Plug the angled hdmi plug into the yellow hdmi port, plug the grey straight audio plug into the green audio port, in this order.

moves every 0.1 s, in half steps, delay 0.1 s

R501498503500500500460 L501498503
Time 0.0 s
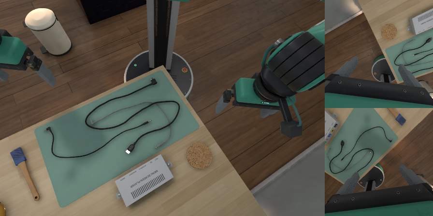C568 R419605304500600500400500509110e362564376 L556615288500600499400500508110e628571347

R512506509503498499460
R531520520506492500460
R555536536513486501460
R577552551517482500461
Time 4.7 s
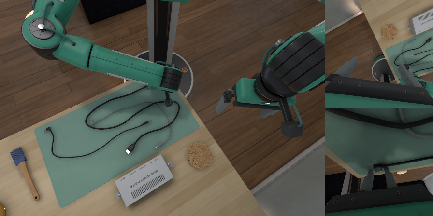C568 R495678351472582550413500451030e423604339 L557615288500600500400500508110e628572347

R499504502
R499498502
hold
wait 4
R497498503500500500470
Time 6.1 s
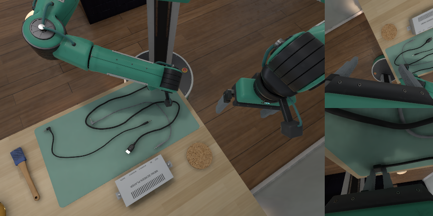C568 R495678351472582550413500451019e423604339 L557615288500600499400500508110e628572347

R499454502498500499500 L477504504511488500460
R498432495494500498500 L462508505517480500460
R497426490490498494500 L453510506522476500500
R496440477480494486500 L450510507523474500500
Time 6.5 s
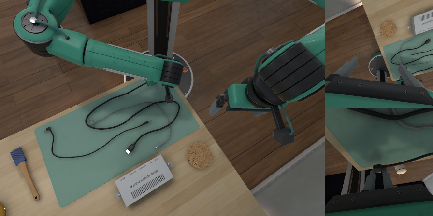C568 R495666349473584546413500451019e420597338 L550617289499599511400500495110e621572342

R497462463469490480500 L448510506523472502500
R496476455464488477500 L450510507522472504460
R497480452461486474500 L451512505523472507460
R495482451459486472500 L449512504523472507462
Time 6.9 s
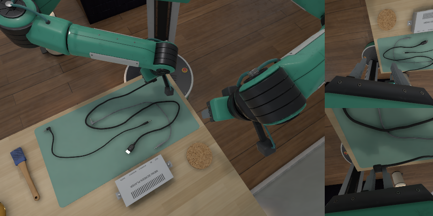C568 R494660341483595525417500444019e415591339 L541619289494597525403500477055e614574337

R494484453462488470500 L448512506523472507500
R494482453462488470500 L448510506521472508500
R497482452462486470500e439490524 L450512507522472510500
R497484452465486469500 L453510506521474512500
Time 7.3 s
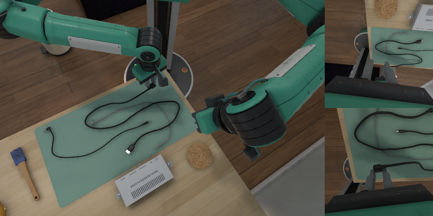C568 R493656329506600493424500436019e400587344 L529622290480589540411500455028e606580333

R497484452465488467500 L453512506521474512500e478524490
R496484454465488467500 L451510505518472513500
R496482454466488466500 L450512507518472513500
R496482454466488466500 L451512505518472515500
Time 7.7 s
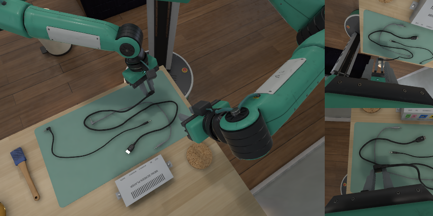C568 R493652319530591471430500429019e386590351 L519625291463580547421500438028e604585332

R497482452467486464500 L451510505517472517500
R499484452469486463500 L453510506517472517500
R498484450469488463500 L453514506515474516500
R496482454471488463500 L451518509511478515500
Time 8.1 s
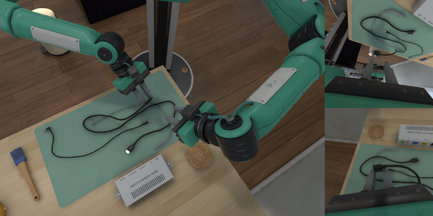C568 R492649308555571456437500422019e375598361 L509628291445569547435500424028e604593332

R496484460472488466500 L450524517508482514500
R497488469478492472500 L454532525505488508500e495528502
R500490478486494482500 L459536529e486520497
R502494490493496491500 L467528524
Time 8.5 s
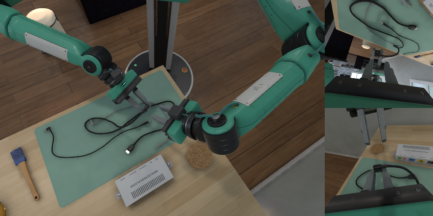C568 R491647301569553451442500419019e370604367 L500634295437563545443500418028e604598333

L478522517
L490510509
R501498503
hold
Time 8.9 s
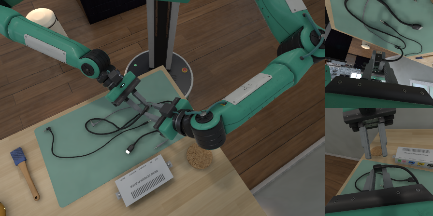C568 R491646300571550450443500418019e370604368 L495638297436563545443500418028e602600332

hold
hold
L501496503
R505498504 L502496505
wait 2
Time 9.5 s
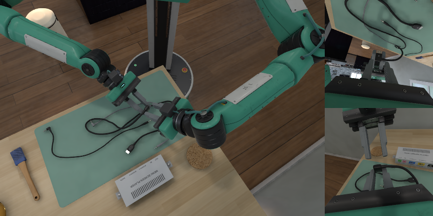C568 R492646300571550451443500418019e370605367 L496637298436563545443500418028e602600333

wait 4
L498502506
L497506507
L499508508498498499500
L499508508
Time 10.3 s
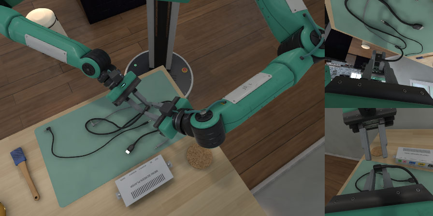C568 R492646300571550451443500418019e370605367 L495638298436563545443500418028e602601333

L497506507
L495506507
L495506507
L495506507
